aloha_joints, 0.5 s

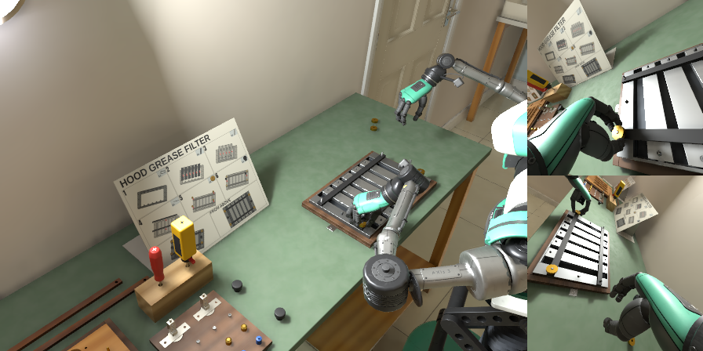R joints 43 86 -16 98 113 -79 -41, 470 -403 152, 0 -1 -100, 63 78 -1, 37, tips 15 21 124, 24 73 126, 7 73 125, -10 40 66, -21 39 60. L joints 88 38 -80 127 45 -105 96, 452 67 53, 1 0 -100, -96 -27 -1, 17, tips 14 -29 124, 24 -62 125, 6 -61 125, -10 -40 61, -21 -40 55. Torso joints 194. Base. Camera 227 1054 991, 39 -68 -62, -87 -50 1
[1.528, 0.662, -1.389, 2.225, 0.794, -1.825, 1.678, 0.18, 0.014, -0.029, 0.124, 0.024, -0.062, 0.125, 0.006, -0.061, 0.125, -0.010, -0.040, 0.061, -0.021, -0.040, 0.055, 0.759, 1.507, -0.271, 1.709, 1.966, -1.385, -0.711, 0.38, 0.015, 0.021, 0.124, 0.024, 0.073, 0.126, 0.007, 0.073, 0.125, -0.010, 0.040, 0.066, -0.021, 0.039, 0.060, 0.194, 0.000, 0.000, 0.000]

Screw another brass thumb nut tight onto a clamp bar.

[1.528, 0.892, -1.367, 2.286, 0.914, -1.353, 1.066, 0.02, 0.017, -0.054, 0.116, 0.022, -0.049, 0.121, 0.006, -0.051, 0.120, -0.010, -0.041, 0.058, -0.021, -0.041, 0.052, 0.758, 1.511, -0.269, 1.710, 1.970, -1.384, -0.711, 0.38, 0.015, 0.021, 0.124, 0.024, 0.073, 0.126, 0.007, 0.073, 0.125, -0.010, 0.040, 0.066, -0.022, 0.039, 0.059, 0.193, 0.000, 0.000, 0.000]
